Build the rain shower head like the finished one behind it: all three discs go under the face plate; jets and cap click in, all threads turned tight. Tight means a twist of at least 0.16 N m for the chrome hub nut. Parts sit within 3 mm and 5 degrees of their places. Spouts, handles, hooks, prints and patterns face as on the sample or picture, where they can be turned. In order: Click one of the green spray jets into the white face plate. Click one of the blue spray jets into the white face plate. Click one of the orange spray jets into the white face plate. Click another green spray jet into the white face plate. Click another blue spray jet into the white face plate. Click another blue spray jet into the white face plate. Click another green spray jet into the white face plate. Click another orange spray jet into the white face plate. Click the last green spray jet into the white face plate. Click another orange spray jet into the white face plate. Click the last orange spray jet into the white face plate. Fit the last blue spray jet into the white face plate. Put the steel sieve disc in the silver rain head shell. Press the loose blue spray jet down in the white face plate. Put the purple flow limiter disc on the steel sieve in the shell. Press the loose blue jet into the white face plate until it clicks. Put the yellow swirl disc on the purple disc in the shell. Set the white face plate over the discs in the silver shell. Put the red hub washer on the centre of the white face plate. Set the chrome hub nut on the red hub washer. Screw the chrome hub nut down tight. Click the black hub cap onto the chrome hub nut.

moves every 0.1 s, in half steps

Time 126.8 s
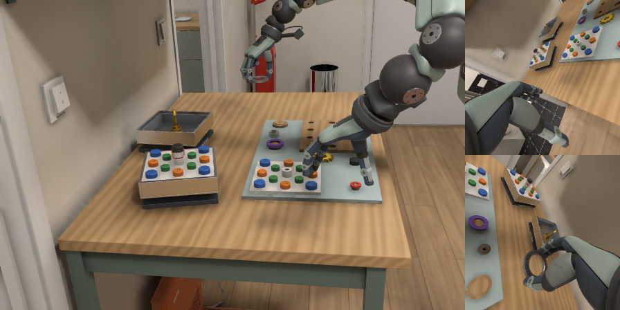C524 R510600614500600500410500455049t513509605i520571606m505570606r492536547e600531619 L538597440500600501583501445081t513510603i518411604m503411605r489410602e579503461

B509465536
B512457545
B514451553
B516445559
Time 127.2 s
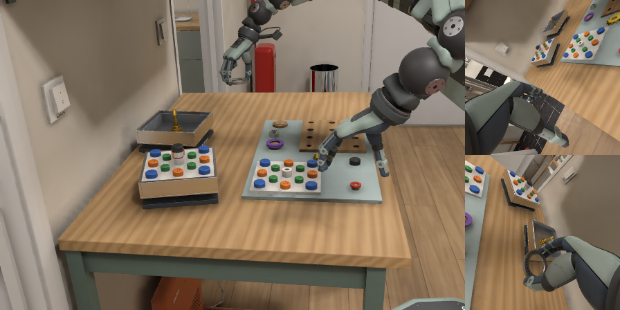C524 R496601614500600500416500445049t513509605i520571606m505570606r492536547e583531629 L545596445500600500589500455081t513510603i518411604m503411605r489410602e584503470

B518442563
B519440564
B519439566
B518441564
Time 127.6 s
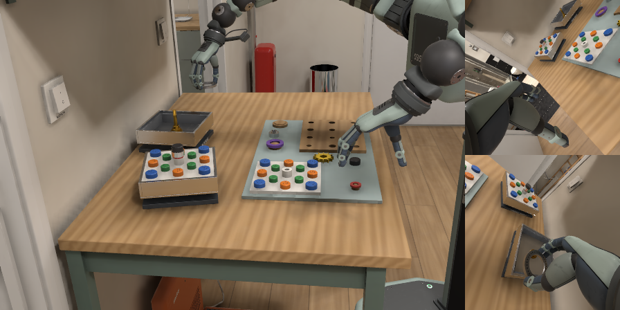C524 R470601607500600500431500428049t513509605i520571606m505570606r492536547e556531640 L555596453500600500597500476081t513510603i518411604m503411605r489410602e588504485

B517444560
B515448556
B513455548
B510463540
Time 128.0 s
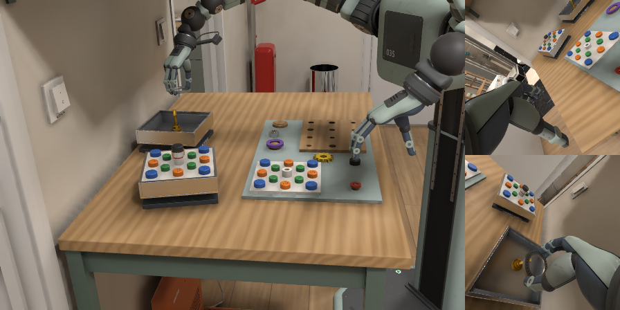C524 R453601600500600500443500418049t513509605i520571606m505570606r492536547e531531645 L562596461500600500600500492081t513510603i518411604m503411605r489410602e589503497

B508471531
B505481521
B502490510
hold
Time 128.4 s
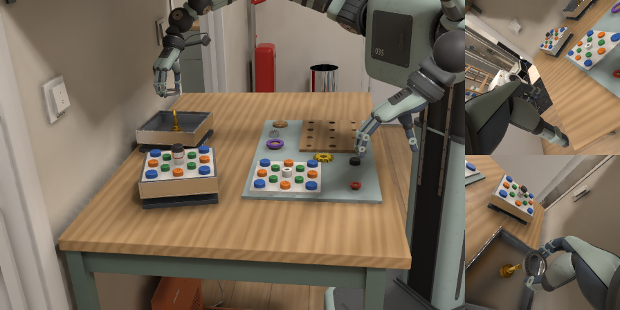C524 R448601596500600500448500415049t513509605i520571606m505570606r492536547e521530646 L564596463500600500600500497081t513510603i518411604m503411605r489410602e589503502

hold
hold
hold
hold
